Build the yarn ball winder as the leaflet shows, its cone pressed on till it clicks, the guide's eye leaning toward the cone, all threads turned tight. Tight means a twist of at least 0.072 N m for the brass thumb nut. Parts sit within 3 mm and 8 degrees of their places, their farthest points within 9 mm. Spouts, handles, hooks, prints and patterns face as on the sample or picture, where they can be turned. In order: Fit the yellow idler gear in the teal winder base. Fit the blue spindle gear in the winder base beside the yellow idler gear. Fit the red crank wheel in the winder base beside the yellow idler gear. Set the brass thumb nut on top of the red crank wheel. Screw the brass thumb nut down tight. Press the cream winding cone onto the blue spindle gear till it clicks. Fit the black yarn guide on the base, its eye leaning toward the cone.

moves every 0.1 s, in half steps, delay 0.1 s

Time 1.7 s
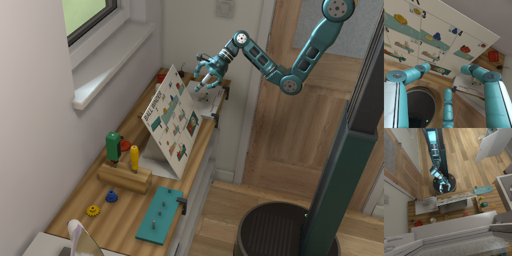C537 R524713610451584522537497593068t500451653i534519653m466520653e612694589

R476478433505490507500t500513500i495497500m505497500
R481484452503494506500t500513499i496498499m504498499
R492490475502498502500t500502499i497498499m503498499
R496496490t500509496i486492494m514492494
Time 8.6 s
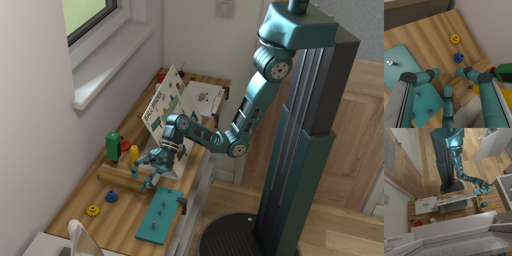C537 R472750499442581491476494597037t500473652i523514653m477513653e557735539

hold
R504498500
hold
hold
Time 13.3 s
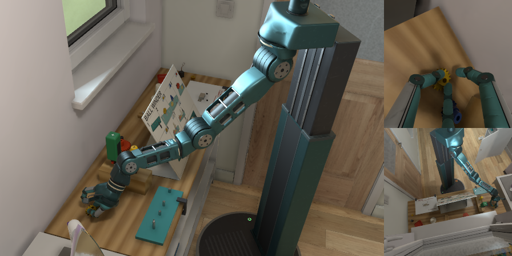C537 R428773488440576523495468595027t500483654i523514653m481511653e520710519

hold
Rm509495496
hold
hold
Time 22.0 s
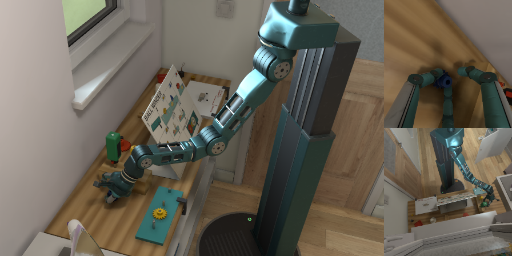C537 R442772505453579540526469591036t500479656i527516653m477513654e533723526

Rt500510497
hold
hold
R501482496498498499500
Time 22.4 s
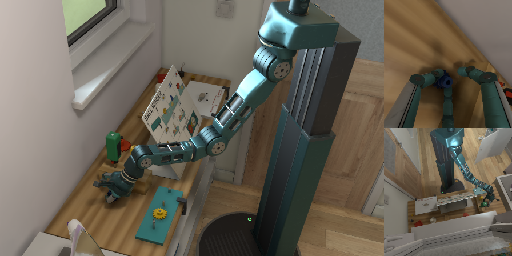C537 R442772505453579540526469591036t500480656i527516653m476514655e533723525

R506462490496494499500
R514454480493482497500
R526458472491472496500
R533464472491466496500
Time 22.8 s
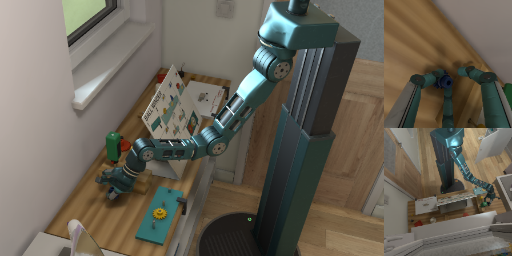C537 R444765502451581533517472594036t500481656i527516653m475514655e534724526

R539470477491464496500
R547474484493462497500
R554474489494462500500
R564476491497462503500
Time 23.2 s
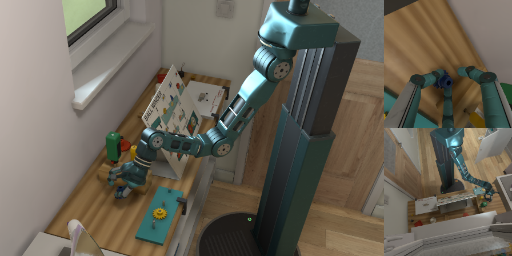C537 R453758496446583513490478597036t500481656i527516653m475514655e539727530

R572482492500464504500
R577488490504464506500
R582494489505464509500
R581498496506462507500
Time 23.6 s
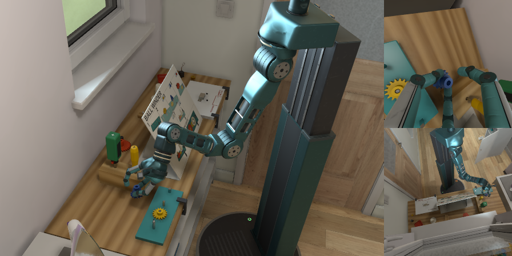C537 R469755494441581498464476590036t500481656i527516653m475514655e549733534

R581500502507462505500
R575506506507464505500
R565514509506468502500
R545524507504480500500
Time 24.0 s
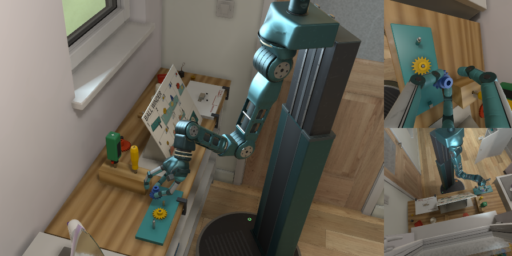C537 R486755494440578485443470576036t500481656i527516653m475514655e562737539

R521532502503490499500
R506524500
hold
hold
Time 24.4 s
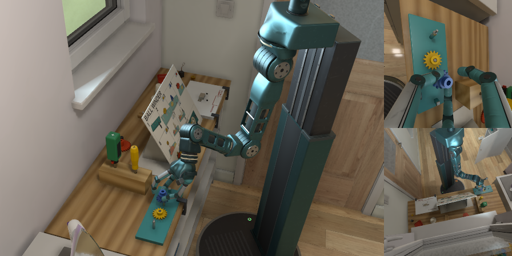C537 R490760494441579482437469571036t500481656i527516653m475514655e568738542

hold
hold
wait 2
R503502497503494503500
R507504494507488505500
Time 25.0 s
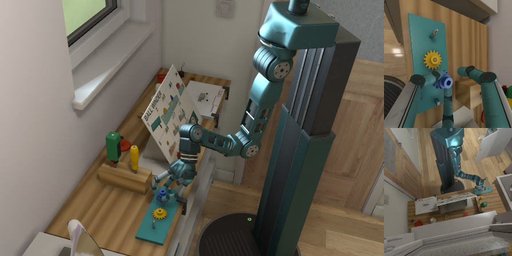C537 R490760495441579482437469571036t500481656i527516653m475514655e568738542

R509506495509486506500
R506510496509488506500
R503514497
R501518498502498501500
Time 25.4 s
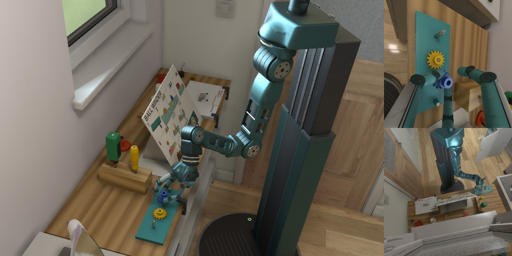C537 R492762493440577481432463564036t500481656i527516653m475514655e569738542

R500522500
R500522500
R500520500
R500518500
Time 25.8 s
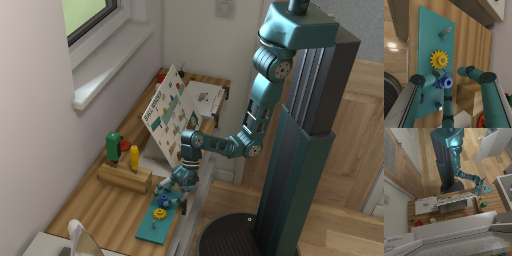C537 R492766493440577481432462563036t500481656i527516653m475514655e570738542

R500510500
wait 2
Rt500504499m505497499
R500498500t500501500m501500500
Rt500499500i501501500m499500500
